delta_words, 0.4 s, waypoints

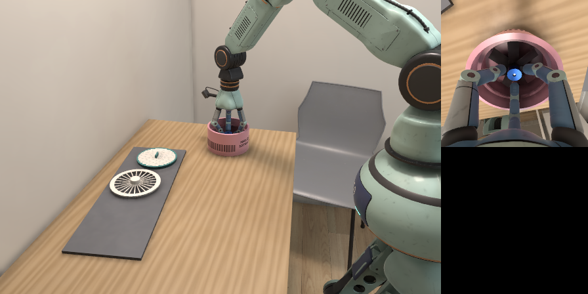R 32 536 1138, 0 100 0, 87 0 50, 35, tips 0 -25 146, 23 12 147, -22 13 146. Base. Camera 598, 0 46 89, 100 -1 0

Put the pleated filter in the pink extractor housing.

R left 19 up 54 near 9 cw 1 close 7t500502500i498499499m502498500 B500500500
